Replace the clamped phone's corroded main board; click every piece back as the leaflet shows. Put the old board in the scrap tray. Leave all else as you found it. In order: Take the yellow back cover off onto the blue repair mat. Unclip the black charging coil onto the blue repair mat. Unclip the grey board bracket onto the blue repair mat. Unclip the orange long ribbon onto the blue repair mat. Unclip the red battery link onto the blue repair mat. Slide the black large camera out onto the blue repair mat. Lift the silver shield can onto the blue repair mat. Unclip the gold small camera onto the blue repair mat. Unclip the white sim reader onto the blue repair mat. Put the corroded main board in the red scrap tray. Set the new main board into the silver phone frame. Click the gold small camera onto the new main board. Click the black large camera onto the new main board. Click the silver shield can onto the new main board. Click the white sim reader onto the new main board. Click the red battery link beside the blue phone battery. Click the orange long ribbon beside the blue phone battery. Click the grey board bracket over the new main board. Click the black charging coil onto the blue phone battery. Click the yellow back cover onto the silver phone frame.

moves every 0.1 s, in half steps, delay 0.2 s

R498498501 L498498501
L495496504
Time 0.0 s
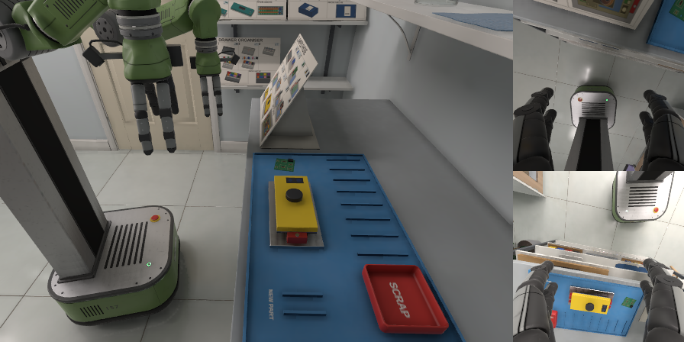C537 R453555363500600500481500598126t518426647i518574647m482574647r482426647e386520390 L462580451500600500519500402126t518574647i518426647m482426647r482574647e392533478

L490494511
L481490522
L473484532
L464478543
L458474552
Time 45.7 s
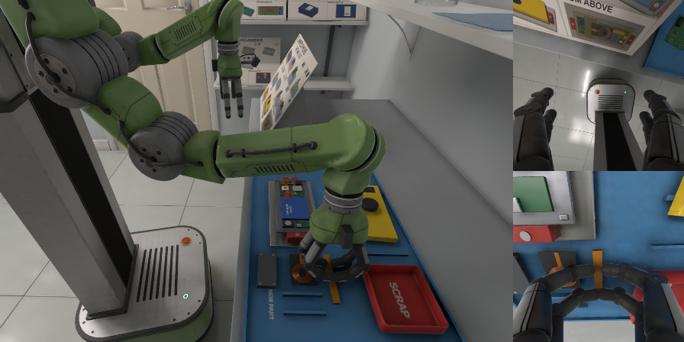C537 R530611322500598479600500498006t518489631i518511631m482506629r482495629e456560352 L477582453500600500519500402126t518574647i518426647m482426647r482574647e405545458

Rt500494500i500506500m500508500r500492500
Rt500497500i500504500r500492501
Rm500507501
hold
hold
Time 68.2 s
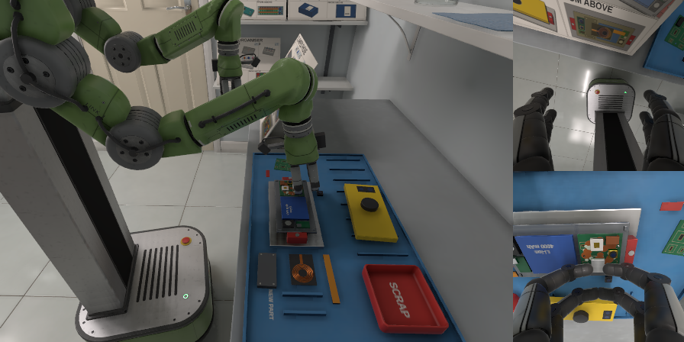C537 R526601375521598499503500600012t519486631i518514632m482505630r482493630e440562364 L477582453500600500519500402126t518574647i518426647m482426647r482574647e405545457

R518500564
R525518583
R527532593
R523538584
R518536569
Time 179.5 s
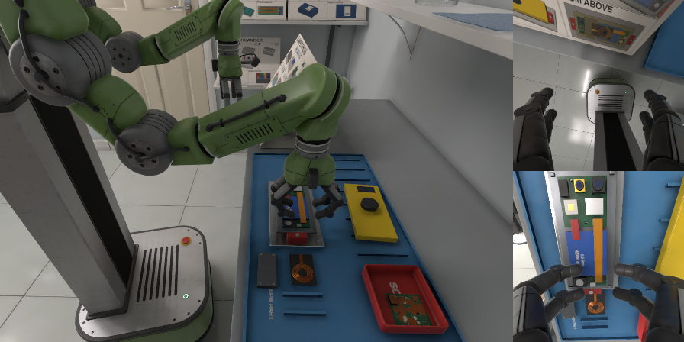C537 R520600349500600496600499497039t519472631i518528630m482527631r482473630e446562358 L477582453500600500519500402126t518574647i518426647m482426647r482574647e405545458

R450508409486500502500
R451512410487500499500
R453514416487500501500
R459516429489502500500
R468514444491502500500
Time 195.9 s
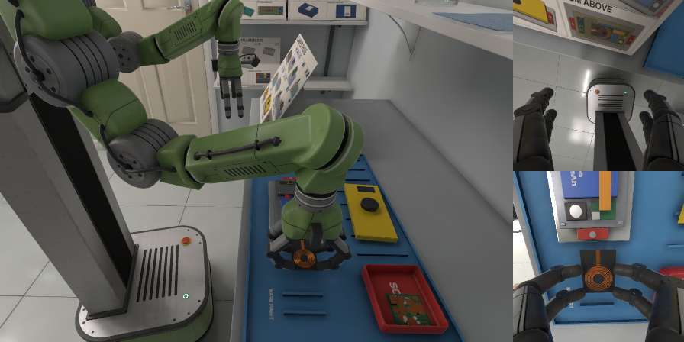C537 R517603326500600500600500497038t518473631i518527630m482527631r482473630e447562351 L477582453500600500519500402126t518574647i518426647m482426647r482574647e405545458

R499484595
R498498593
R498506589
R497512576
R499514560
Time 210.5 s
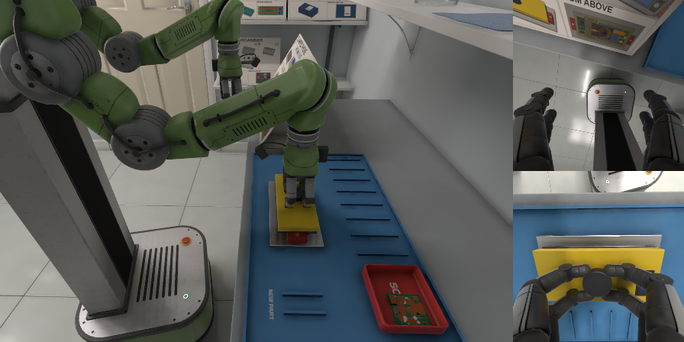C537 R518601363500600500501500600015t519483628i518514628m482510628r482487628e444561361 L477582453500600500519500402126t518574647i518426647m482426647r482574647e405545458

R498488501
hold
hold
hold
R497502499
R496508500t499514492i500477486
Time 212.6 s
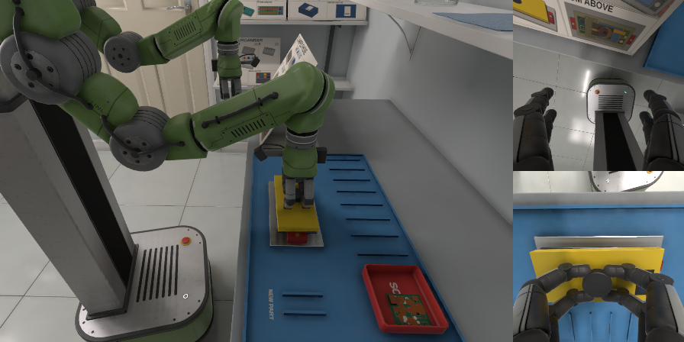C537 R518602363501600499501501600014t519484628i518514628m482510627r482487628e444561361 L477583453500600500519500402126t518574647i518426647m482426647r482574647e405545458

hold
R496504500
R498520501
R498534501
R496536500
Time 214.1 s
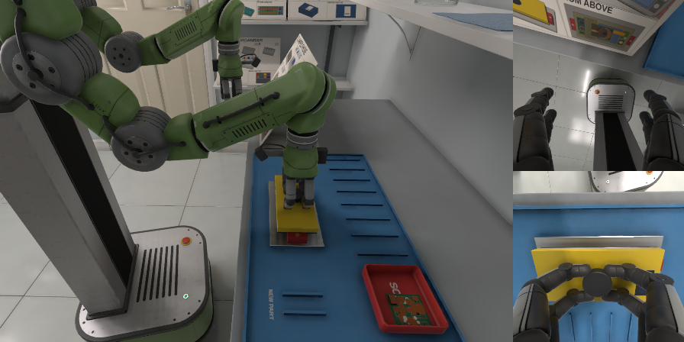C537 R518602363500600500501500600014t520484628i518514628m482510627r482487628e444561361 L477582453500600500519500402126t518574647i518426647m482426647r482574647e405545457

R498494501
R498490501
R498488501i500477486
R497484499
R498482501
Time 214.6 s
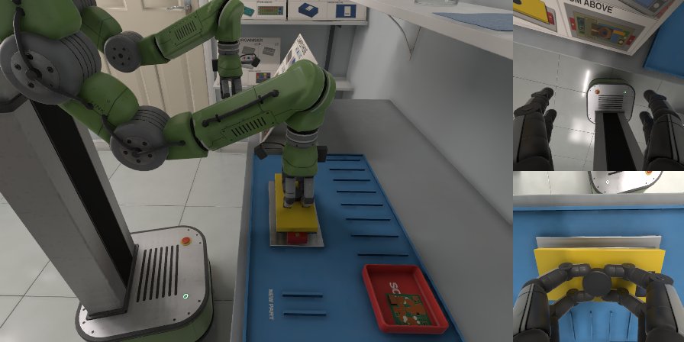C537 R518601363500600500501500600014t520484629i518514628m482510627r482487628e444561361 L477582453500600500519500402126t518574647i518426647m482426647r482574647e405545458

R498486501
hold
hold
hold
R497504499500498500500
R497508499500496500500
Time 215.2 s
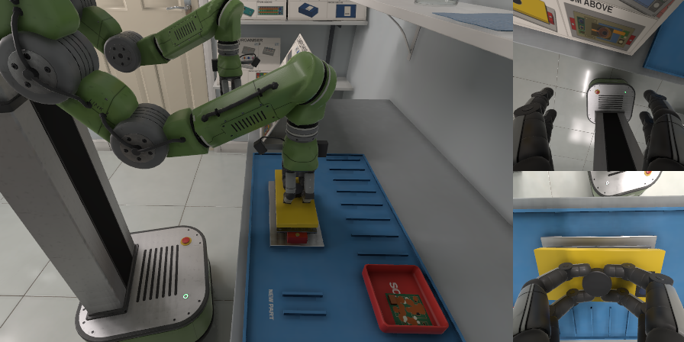C537 R517598363500600500501500600014t520484629i518514628m482510627r482487628e444560361 L477582453500600500519500402126t518574647i518426647m482426647r482574647e405545458

R498512501t498514491i500477485m500482489
R498514501
R498512501
R497510499
R499514498
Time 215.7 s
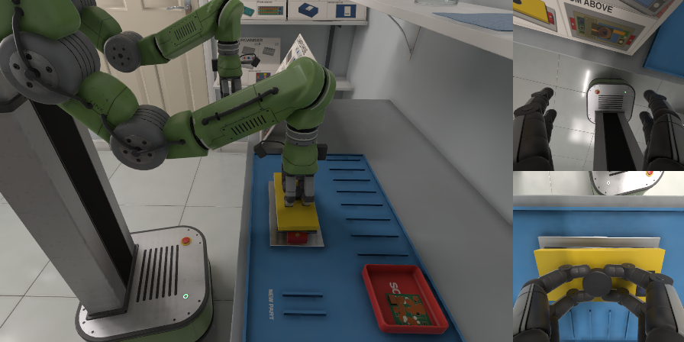C537 R517601363500600500499500600015t518483629i518514628m482510628r482487628e444561361 L477582453500600500519500402126t518574647i518426647m482426647r482574647e405545458

R498524501
R498532501
R497536499t501514495i500478488m500481488
R497536499
R497532499
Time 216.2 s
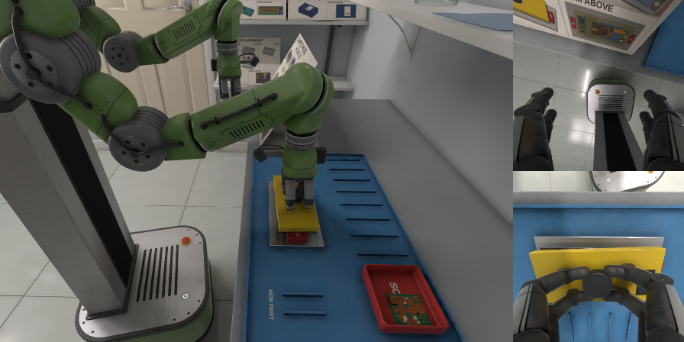C537 R518603363502600500500500600015t517483626i518514626m482510627r482488627e443562361 L476582453500600500519500402126t518574647i518426647m482426647r482574647e405545457

R497516499
R497500499
R497498499
hold
R496500500
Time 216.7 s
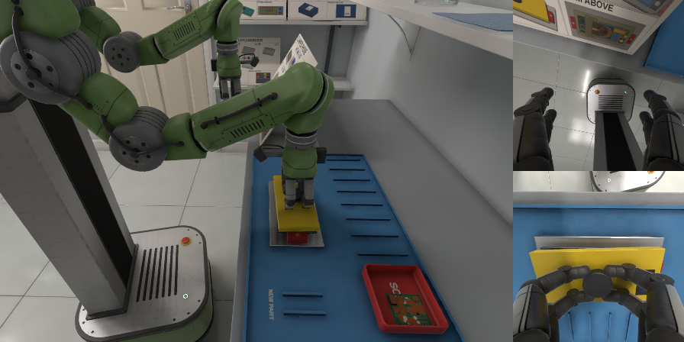C537 R518602363501600500499500600015t518483627i518514627m482510627r482488627e444561361 L477582453500600500519500402126t518574647i518426647m482426647r482574647e405545458

Rt500514492i500477486
R496504500
R498522501
R498538501
R496540500t500514494i500478488
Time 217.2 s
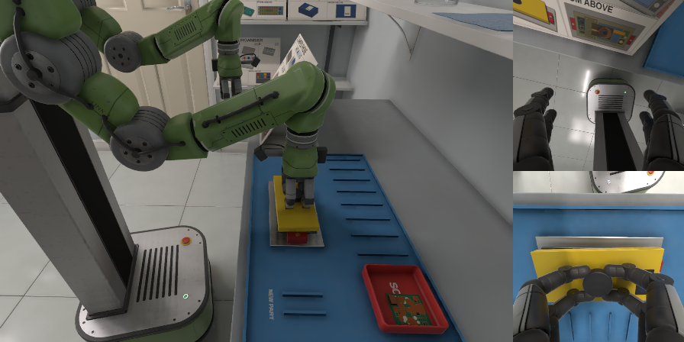C537 R518602363500600500499500600015t518483628i518514628m482511628r482488628e444561361 L477582453500600500519500402126t518574647i518426647m482426647r482574647e405545458

R496542500
hold
R495538498
R495518498
R496498500
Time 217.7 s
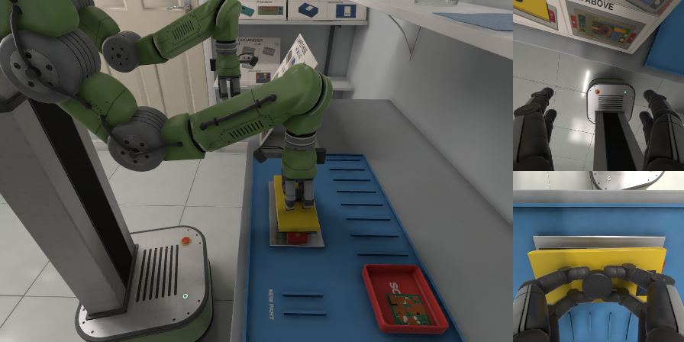C537 R518603363502600500500500600015t518483625i518514625m482510626r482488626e444562361 L476582453500600500519500402126t518574647i518426647m482426647r482574647e405545457

R496496500
hold
hold
hold
R498498501
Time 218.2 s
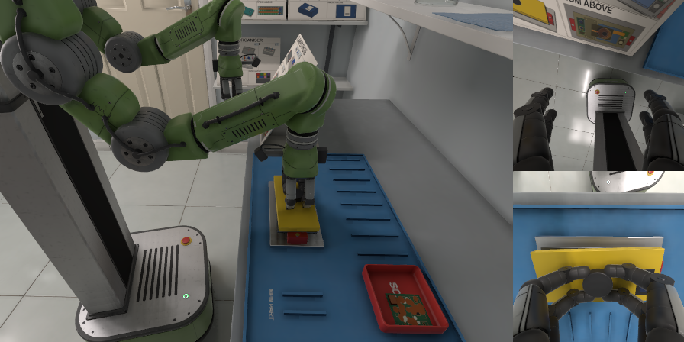C537 R518602363500600500500500600016t518483627i518515628m482511627r482488627e444561361 L477583453500600500519500402126t518574647i518426647m482426647r482574647e405545457

R498494501
R498490501i500477486m500481487
R497488499
R497484499
R498482501
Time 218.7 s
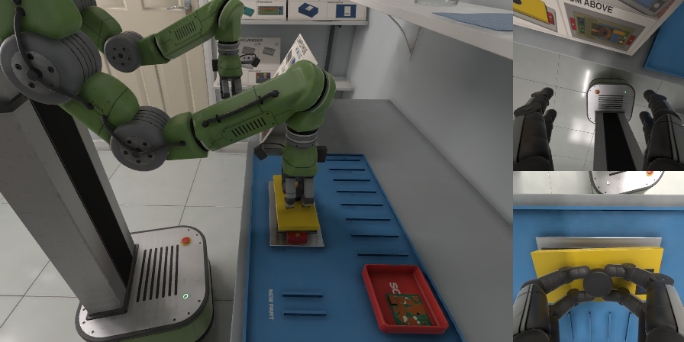C537 R517601364500600500500500600016t518483628i518515628m482511628r482488628e444561361 L477582453500600500519500402126t518574647i518426647m482426647r482574647e405545458

R500488500
hold
hold
R497498499
hold
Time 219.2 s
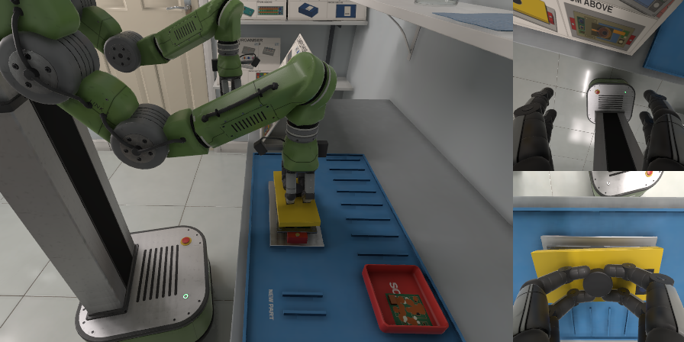C537 R517598363500600500499500600016t518483628i518515628m482511628r482488628e444560361 L477582453500600500519500402126t518574647i518426647m482426647r482574647e405545458

hold
R499504503501504502500
R500508504501508502500
R499510503
R498508501500502500500
R498506501
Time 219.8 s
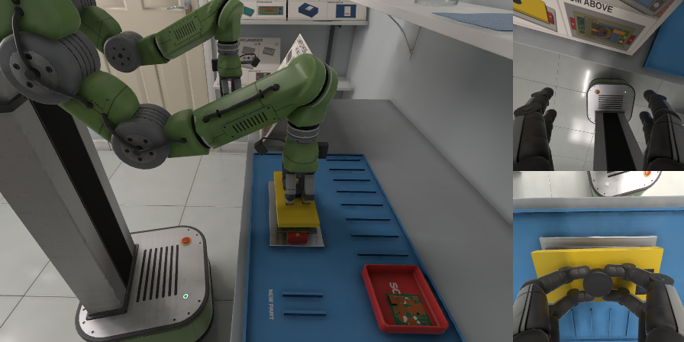C537 R517599364499600500502500600016t518483628i518515628m482511628r482488628e445560361 L477582453500600500519500402126t518574647i518426647m482426647r482574647e405545458

R498504501
hold
hold
hold
R497502499
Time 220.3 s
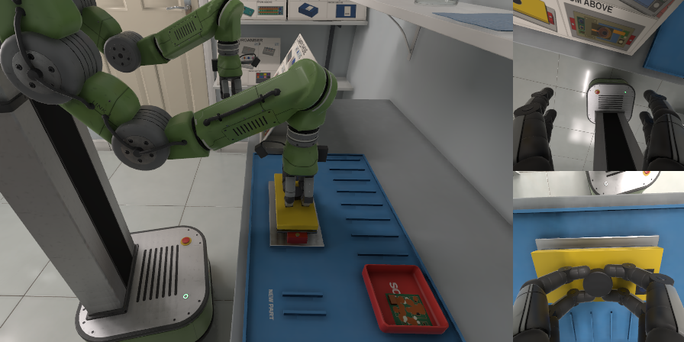C537 R517601364499600500503500600016t518483628i518515628m482511628r482488628e444561361 L477582453500600500519500402126t518574647i518426647m482426647r482574647e405545458

R499506498
R500506500
R498506501
R498512501
R497522499
R497528499
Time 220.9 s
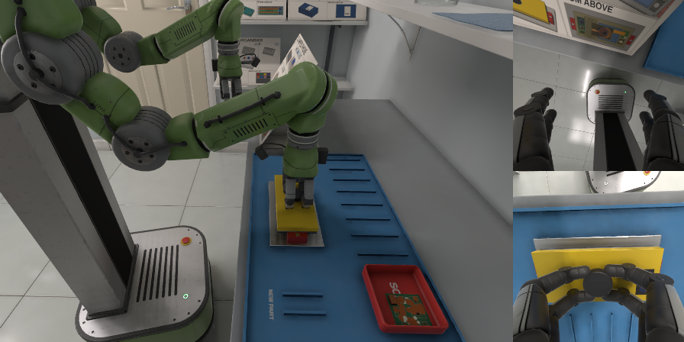C537 R518602364499600500503500600016t518483628i518515628m482511628r482488628e444561361 L477582453500600500519500402126t518574647i518426647m482426647r482574647e405545458

R497534499
R497532499
R497528499t501514495i500478489m500481490r500520490
R497512499
R497498499
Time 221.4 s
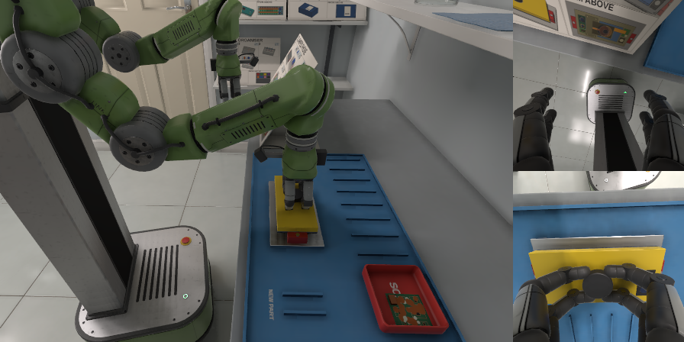C537 R518603364501600500503500600015t518483626i518514626m482510626r482488626e444562361 L476582453500600500519500402126t518574647i518426647m482426647r482574647e405545457

R497496499
Ri500477487m500481488r500520488
hold
hold
R497500499t499510495i500481490m500485491r500516491
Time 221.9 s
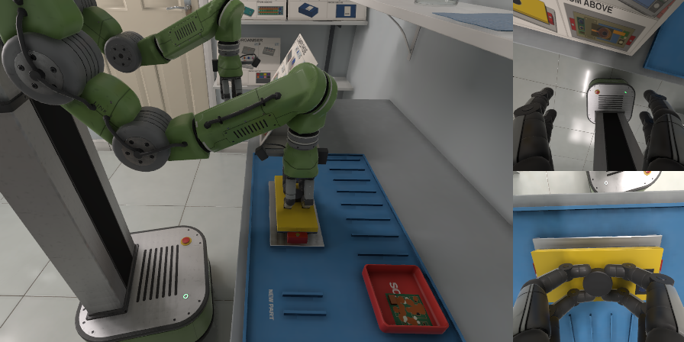C537 R518603364499600500503500600015t519484628i518515629m482510628r482488628e444561361 L477583453500600500519500402126t518574647i518426647m482426647r482574647e405545457

Rt500504498i500493497m500494497r500506497
Rt500499500i500499500m500499500r500501500
Ri500501500m500501500r500499500
Rt500498500
Rt500498499i500502499m500501499r500499499
Rt500494500i500505500m500507500r500493500
Rt500488502i500512500m500516501r500485501
Rt500488503i500513501m500519502r500482502
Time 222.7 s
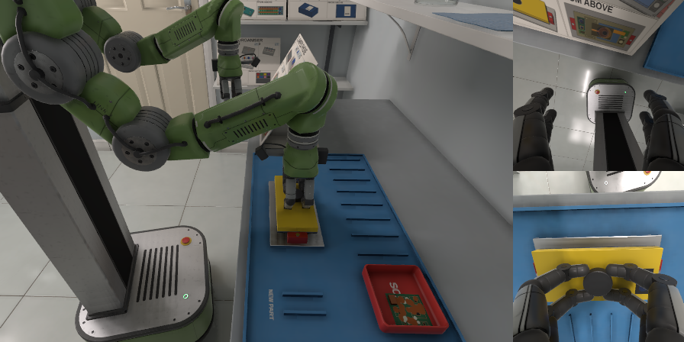C537 R518602364499600500503500600020t519481629i518517629m482513629r482486628e444561361 L477582453500600500519500402126t518574647i518426647m482426647r482574647e405545458

Rt499492503i500512501m500512501r500488501
Ri500504501m500504501r500496501
Rt499499501i500499501m500499501r500501501
Rt500501501
Rt500499501i500499500m500499500r500501500
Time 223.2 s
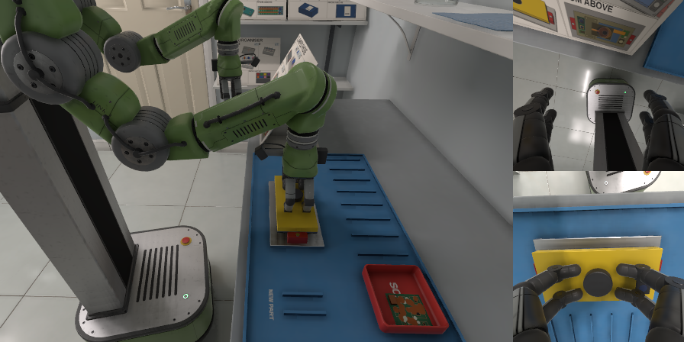C537 R518602364499600500503500600045t518470630i518531630m482530630r482470630e444561361 L477582453500600500519500402126t518574647i518426647m482426647r482574647e405545458

Rt500507497i500487496m500488496r500512496
Rt500512495i500480492m500480492r500520492
Rr500518493
Rt500496502i500508503m500508503r500492503
Ri500514505m500515506r500486506
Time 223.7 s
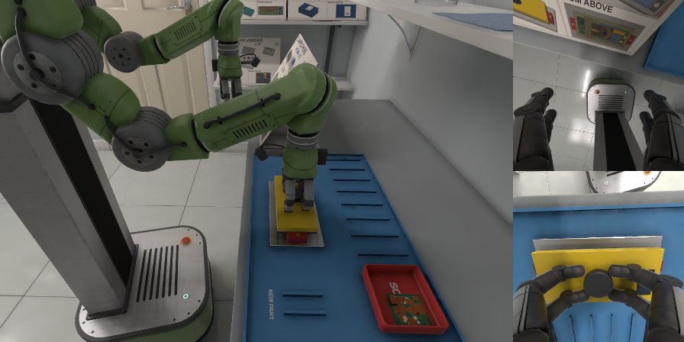C537 R518603364499600500503500600023t518478628i518517626m482516626r482483626e444561361 L477582453500600500519500402126t518574647i518426647m482426647r482574647e405545457

Rt500490504i500516505m500518506r500484506
Rt500496501i500507502m500507502r500493502
Ri500503501m500504501r500496501
R498502501t500495503i500507504m500508504r500491504
R498494501t500492508i500515512m500515512r500483512
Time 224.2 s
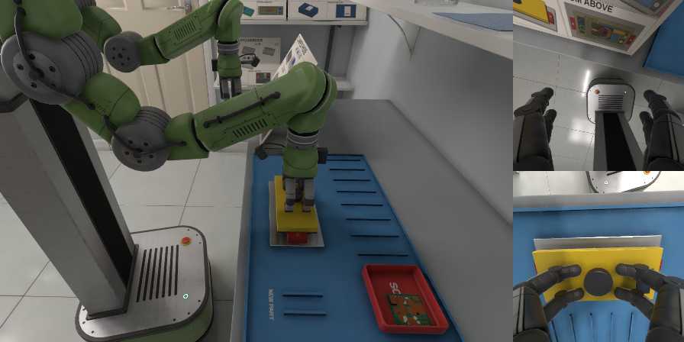C537 R518602364499600500503500600043t518471631i518530631m482529630r482472630e444561361 L477582453500600500519500402126t518574647i518426647m482426647r482574647e405545458

R497484499t500485516i500518517m500519517r500479517
R496472500t500484513i500525514m500526514r500473514
R495464498t500485508i500525508m500525508r500474508
R498446490i500515502m500514502r500482502
R497432475t500496499i500499499m500498499r500501499
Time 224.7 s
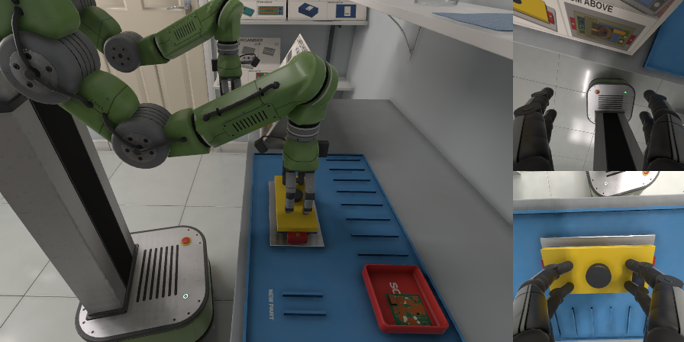C537 R517598364499600500503500600082t518454646i518552647m482553647r482447647e445560361 L477582453500600500519500402126t518574647i518426647m482426647r482574647e405545457

R493430451t500498499i500492499m500492499r500509499
R490438430m500493499r500510499
R490452415i500497499m500497499r500505499
R492464409
R493476417
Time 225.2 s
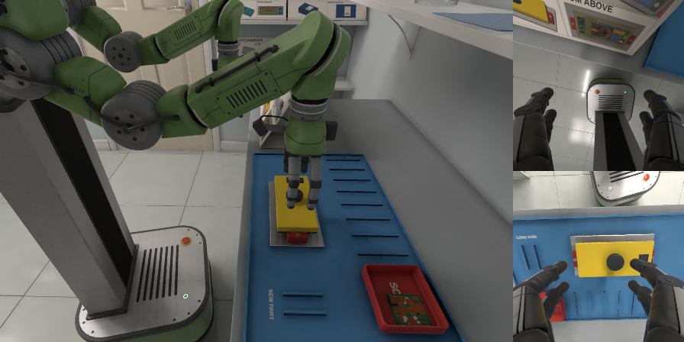C537 R516582352499600500503500600091t518447647i518554647m482554647r482446647e445548359 L477582453500600500519500402126t518574647i518426647m482426647r482574647e405545458

R494486434
R496492462
hold
hold
hold
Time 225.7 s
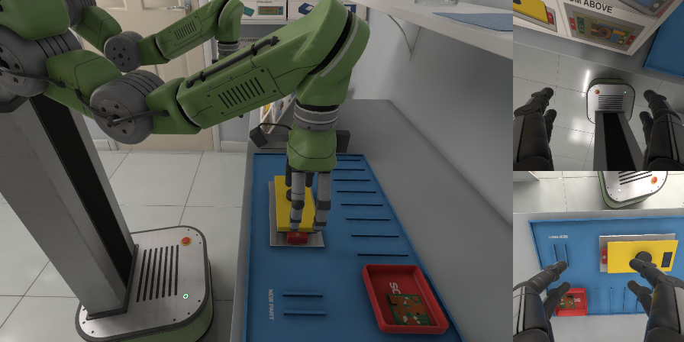C537 R516578336499600501503499600090t518447647i518553647m482553647r482447647e446542354 L477582453500600500519500402126t518574647i518426647m482426647r482574647e405545458

Re485464505
hold
hold
hold
hold
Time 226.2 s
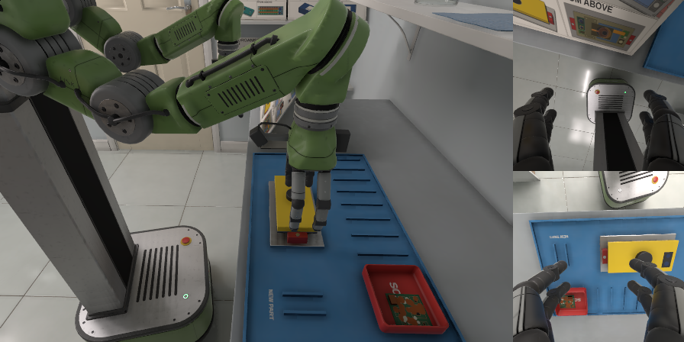C537 R516578336499600500503500600090t518447647i518553647m482553647r482447647e446542354 L477582453500600500519500402126t518574647i518426647m482426647r482574647e405545458

hold
hold
hold
hold
hold
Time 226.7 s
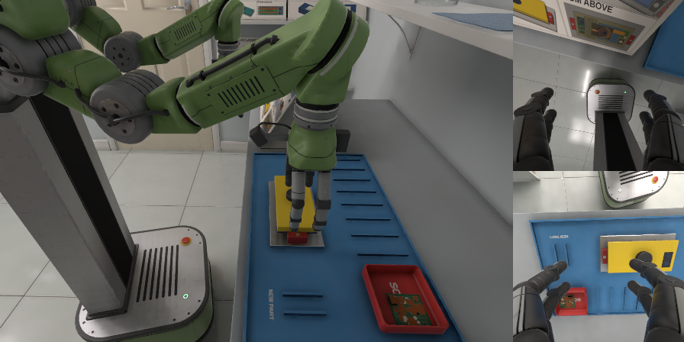C537 R516578336499600500503500600090t518447647i518553647m482553647r482447647e446542354 L477582453500600500519500402126t518574647i518426647m482426647r482574647e405545458

done
